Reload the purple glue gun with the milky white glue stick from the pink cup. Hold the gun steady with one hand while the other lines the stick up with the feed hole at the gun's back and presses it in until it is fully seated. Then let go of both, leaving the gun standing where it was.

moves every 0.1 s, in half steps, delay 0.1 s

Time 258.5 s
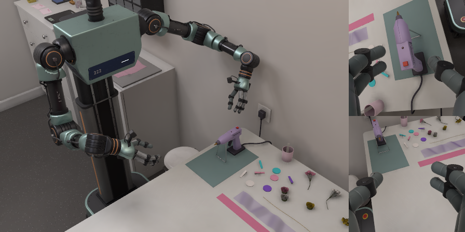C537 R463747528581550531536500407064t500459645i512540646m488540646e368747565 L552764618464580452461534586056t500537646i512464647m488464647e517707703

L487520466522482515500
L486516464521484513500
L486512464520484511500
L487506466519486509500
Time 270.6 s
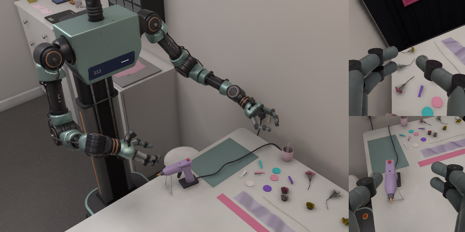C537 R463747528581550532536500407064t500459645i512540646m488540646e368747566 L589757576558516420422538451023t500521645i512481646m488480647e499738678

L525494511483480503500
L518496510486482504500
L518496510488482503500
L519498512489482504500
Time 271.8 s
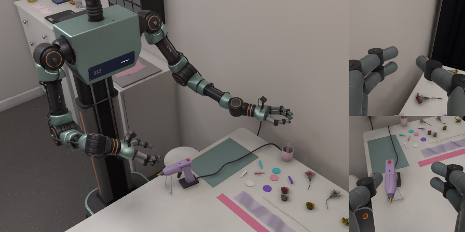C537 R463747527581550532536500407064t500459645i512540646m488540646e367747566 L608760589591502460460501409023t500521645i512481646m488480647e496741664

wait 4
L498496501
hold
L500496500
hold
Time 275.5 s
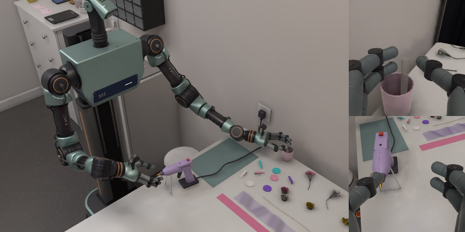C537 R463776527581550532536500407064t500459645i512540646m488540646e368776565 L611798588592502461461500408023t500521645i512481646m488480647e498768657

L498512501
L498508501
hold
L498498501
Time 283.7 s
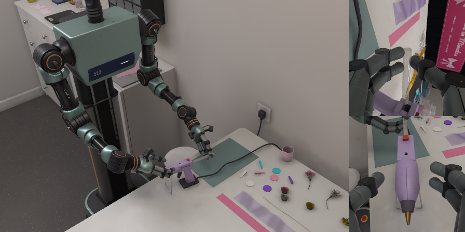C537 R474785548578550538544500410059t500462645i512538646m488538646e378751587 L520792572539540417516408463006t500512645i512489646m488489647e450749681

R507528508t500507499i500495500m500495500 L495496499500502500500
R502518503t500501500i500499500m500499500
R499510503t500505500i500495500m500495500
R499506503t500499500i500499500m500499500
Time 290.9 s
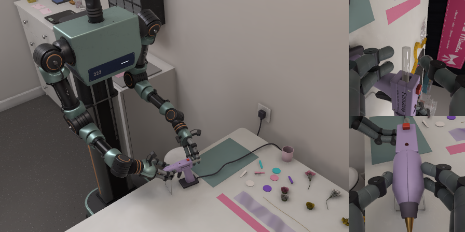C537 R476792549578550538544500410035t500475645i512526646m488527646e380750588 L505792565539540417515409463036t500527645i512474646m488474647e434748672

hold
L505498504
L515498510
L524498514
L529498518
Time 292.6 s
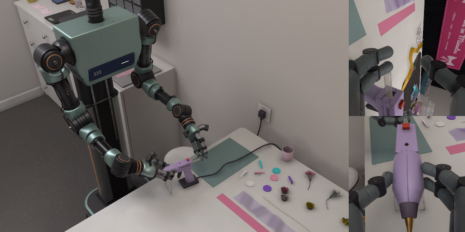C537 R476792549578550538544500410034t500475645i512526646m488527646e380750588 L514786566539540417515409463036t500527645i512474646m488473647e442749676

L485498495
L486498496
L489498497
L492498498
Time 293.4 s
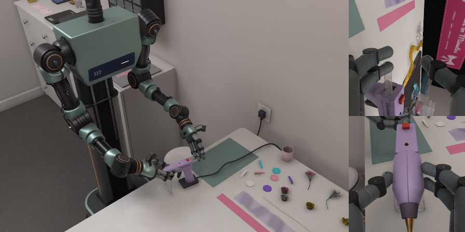C537 R476792549578550538544500410034t500475645i512526646m488527646e380750587 L511786565539540417515409462035t500527645i512474646m488474646e439749673

Rt500500501i500499500m500499500 L518496510
Rt500499500i500502500m500501500 L526486513
R498498501500502500500t500498500i500503500m500503500 L529474513
Rt500497499i500504500m500504500 L521454513
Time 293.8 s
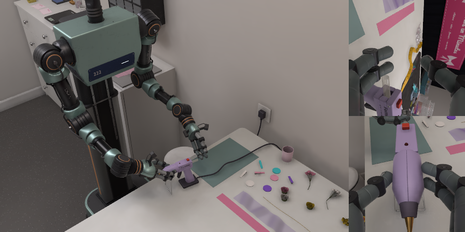C537 R476792549578550538544500410038t500473646i512527646m488528647e380750587 L515784566538540417515409462035t500527645i512474646m488474646e442749676

Rt500491500i500508500m500508500 L512440509499502498500t500505500i500496500m500495500
Rt500489500i500509500m500508500 L499454503499514491500t500510500i500490500m500490500
R497496499 L492476498501528481500
R494486497 L486490496502540471500
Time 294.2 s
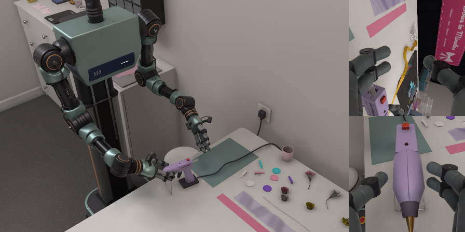C537 R476792549578550537543500410055t500464645i512535646m488536647e380750588 L517775567534539415509408462047t500533646i512469646m488469646e447749679

R489470493i500502500 L485494495501544467500
R477452484 L483492494500548465500
R463438473 L483490494500550465500
R447440461 L483490494502552464500
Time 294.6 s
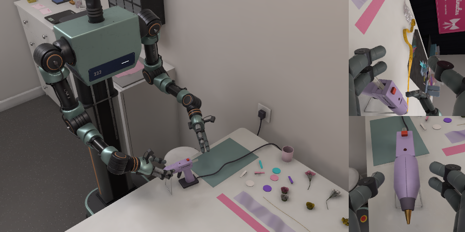C537 R473785547578550537543500410059t500461645i512537646m488538647e378751587 L513774566514534407476410463055t500537645i512465646m488465646e457749684

R439454455 L483492494503550466500
R433464449 L482490492502550464500
R434470451 L483492491500550465500
R442476455 L483492491500550465500
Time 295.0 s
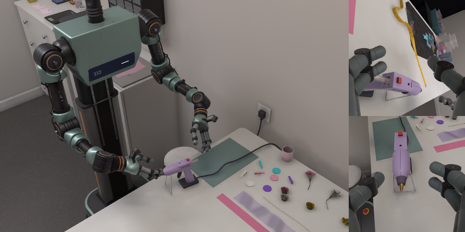C537 R460776537578550537543500410060t500461645i512538646m488538647e367751579 L509772564490535407443421476055t500537645i512465646m488465646e468748684

R451480464 L482494492503550466500
R463484473 L482496492502550464500
R474488483 L482498492502550464500
L482498492503550466500
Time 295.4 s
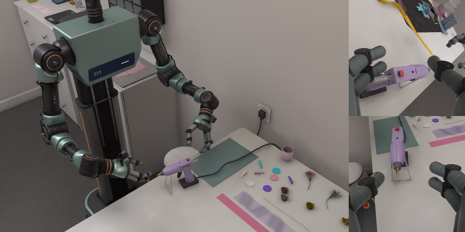C537 R451772530578550537543500410060t500461645i512538646m488538647e356749570 L505772562468541415421438500055t500537645i512465646m488465646e476748677

R495496499 L481498491505548465500
L481498491504548463500
L481502491504550463500
L480502489504550463500
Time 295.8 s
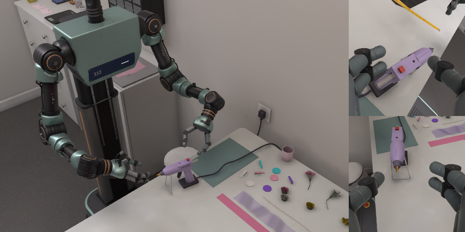C537 R450772529578550537543500410060t500461645i512538646m488538647e354749569 L501772561453553430413459528055t500537645i512465646m488465646e480749666

L478504490505548465500
L478504490505548465500
L478504490504548463500
L478504490504548463500
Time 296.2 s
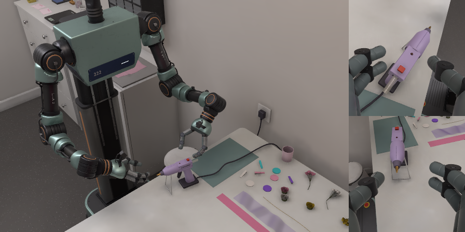C537 R450772529578550537543500410060t500461645i512538646m488538647e354749569 L497774559447568449420480557055t500537645i512465646m488465646e480748652

L477504493504546463500
L479504492504542467500
L483504494503534473500
L488502495502526480500
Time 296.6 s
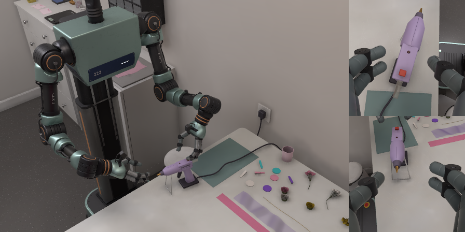C537 R450772529578550537543500410060t500461645i512538646m488538647e354749569 L493776557452581467439496579055t500537645i512465646m488465646e474747639

L493500500502516487500
L496500500500508493500
hold
hold
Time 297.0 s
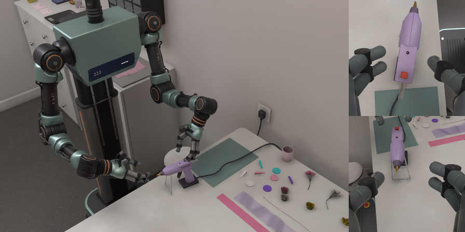C537 R450772529578550537543500410060t500461645i512538646m488538647e354749569 L492776557456585472447500585055t500537645i512465646m488465646e470745634

hold
L499510503500504500500
L499524503502510499500
L499534503502512499500
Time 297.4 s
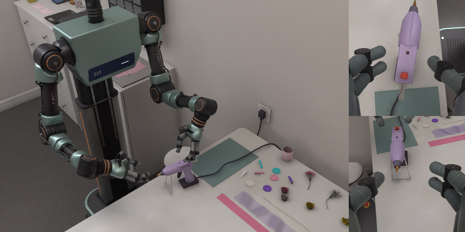C537 R450772529578550537543500410060t500461645i512538646m488538647e354749569 L492778557456585473449500586055t500537645i512465646m488465646e470745634

L498540501500512500500t500497500i500503500m500503500
L499542503500510500500t500494499i500504500m500504500
L501538502500508500500t500497500i500503500m500502500
L499532503t500495499i500504500m500504500
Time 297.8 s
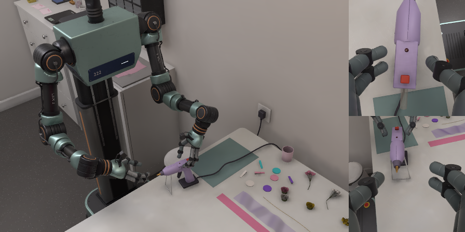C537 R450772529578550537543500410060t500461645i512538646m488538647e354749569 L491786557453586478456499590049t500533645i512467646m488467646e471745633

L499524503t500488498i500510499m500509499
L499516503t500498500i500502500m500501500
L500508500t500502501m500500501
L498502501
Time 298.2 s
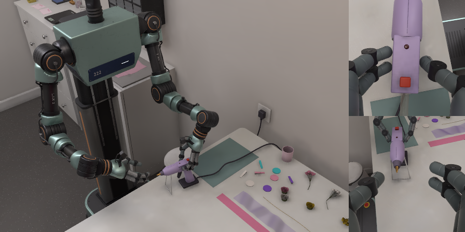C537 R450772529578550537543500410060t500461645i512538646m488538647e354749569 L492791557453586478457499590037t500527644i512473646m488472646e471745633

Lt500503501
Lt500496500i500504500m500504500
Lm500506500
Lt500495500i500505500
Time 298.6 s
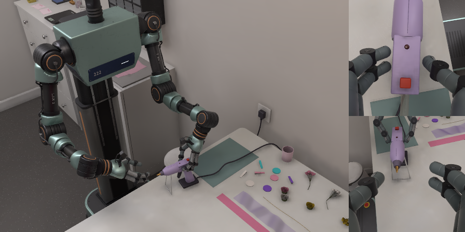C537 R450772529578550537543500410060t500461645i512538646m488538647e354749569 L491791557453586478457500590039t500529645i512472646m488472647e471745633

Lt500495500i500504500m500506500
Lt500495500i500504500m500506500
Lt500495500i500504500m500501500
Lt500501500i500501500
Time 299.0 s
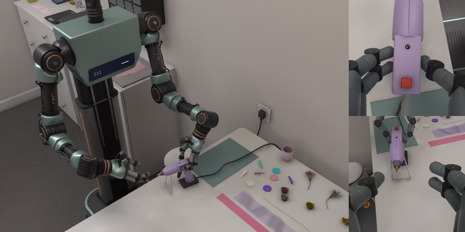C537 R450772529578550537543500410060t500461645i512538646m488538647e354749569 L491791557453586478457500590030t500523646i512477646m488477647e471745633

Lt500489496i500508498m500510497
Lt500477490i500517494m500520493
Lt500469484i500524490m500526489
Lt500470485i500523491
L501498502i500523491m500526490
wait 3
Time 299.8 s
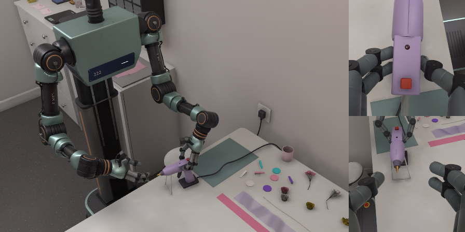C537 R450772529578550537543500410060t500461645i512538646m488538647e354749569 L492792557453586478457500590026t500521645i512478646m488478646e471745633

hold
hold
L500498504
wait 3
L501492502
L501484502
L501472502
L503464505
R499498503 L516464516
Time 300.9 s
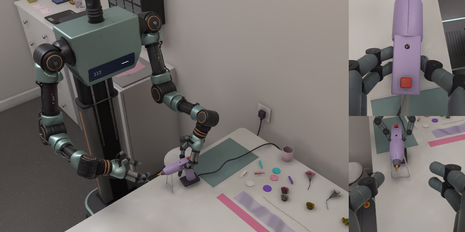C537 R450772529578550537543500410060t500461645i512538646m488538647e354749569 L492789557454586478457499590026t500521645i512478646m488479646e471745633

L533470532500496500500
L553480548500494500500
L568492560500494500500
L578496566500492500500
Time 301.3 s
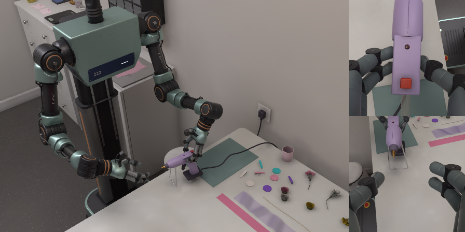C537 R450772529578550537543500410060t500461645i512538646m488538647e354749569 L498784562454586477455500589026t500521645i512478646m488478646e476746638

L579496567500492500500
L577494568498492501500
L576496567498492501500
L575496565500492500500
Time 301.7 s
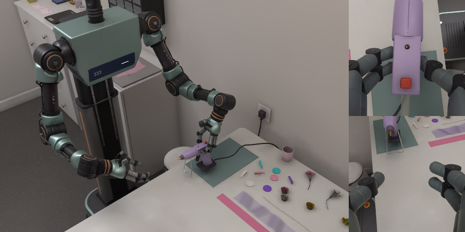C537 R450772529578550537543500410060t500461645i512538646m488538647e354749569 L514783576456586474450500586026t500521645i512478646m488478646e489744651

L576494567500492500500
L575494565500492500500
L573496566500492500500
L575496565500492500500
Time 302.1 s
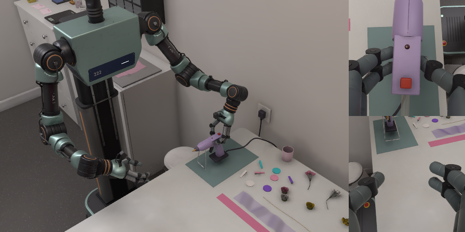C537 R450772529578550537543500410060t500461645i512538646m488538647e354749569 L530783589457586472445500583026t500521645i512478646m488478646e501739663

L572496564500492500500
L566494557500492500500
L554496549500494500500
L540506537
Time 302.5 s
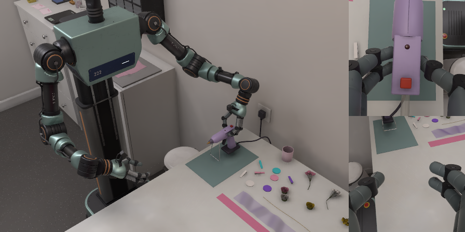C537 R450772529578550537543500410060t500461645i512538646m488538647e354749569 L545783602458586469440499580026t500521645i512478646m488478646e509732671

L528518528502498499500
L514524515502498499500
L503524505
L498518501
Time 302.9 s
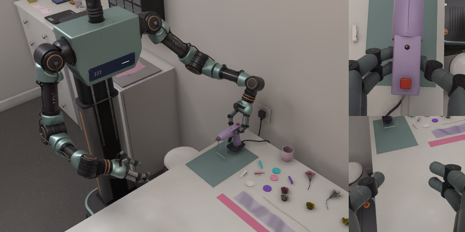C537 R450772529578550537543500410060t500461645i512538646m488538647e354749569 L552787607459586469438499579026t500521645i512478646m488478647e512730672

L498512501
L498508501499500498500
L498506501
L497504502
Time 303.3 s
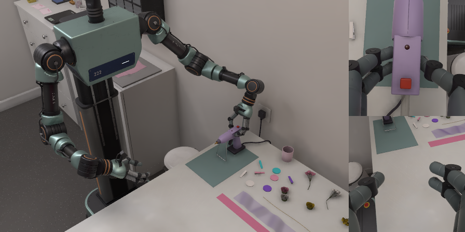C537 R450772529578550537543500410060t500461645i512538646m488538647e354749569 L553790607459586469438499579026t500521645i512478646m488478647e511731671

hold
hold
L497498499t500479491i500517494m500518493
Lt500494498i500505499m500506499
